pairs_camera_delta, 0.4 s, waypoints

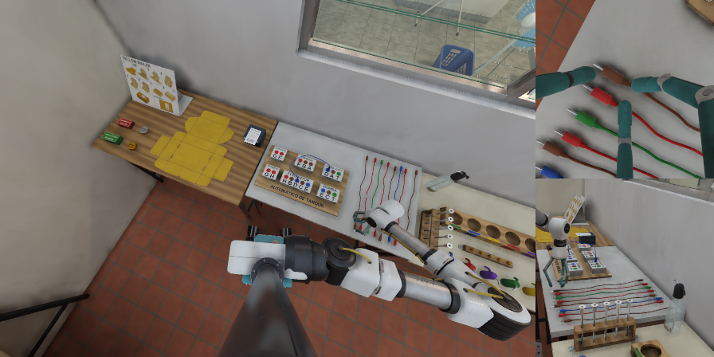R 510 251 1042, -1 40 92, 31 -87 38, 35, tips 0 -40 200, 13 7 200, -14 8 199. Base. Camera 1107, -1 -36 -93

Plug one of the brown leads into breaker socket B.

position x=-1 y=+4 z=+7 rotation rx=+0.0 ry=+0.4 rz=+0.6 grip=-1 thumb thumb_x=+0 thumb_y=+0 thumb_z=+0 index index_x=+0 index_y=+0 index_z=+0 middle middle_x=+0 middle_y=+1 middle_z=+0 | base forward=+0 left=+0 turn_left=+0.0
